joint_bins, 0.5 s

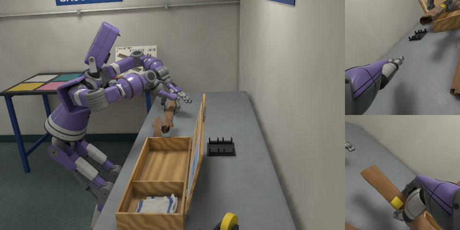R joints 137 57 -94 107 -104 70 -135, 571 -209 1026, 0 0 -100, 99 13 0, 30, tips 18 22 125, 21 68 126, 4 66 125, -13 64 123. L joints 141 52 -115 108 83 -40 32, 563 131 949, 0 -10 -100, -86 50 -5, 29, tips 56 -104 74, 27 -143 96, 5 -154 102, -18 -145 98. Torso joints 366. Base. Camera 771 -1772 1628, -11 92 -37, 99 10 -6

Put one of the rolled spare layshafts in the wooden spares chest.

128 128 128 128 128 128 128 39 128 128 128 128 128 128 128 128 128 128 128 128 128 128 128 128 128 128 128 78 128 128 128 128 128 128 128 128 128 128 128 128 128 129 111 128
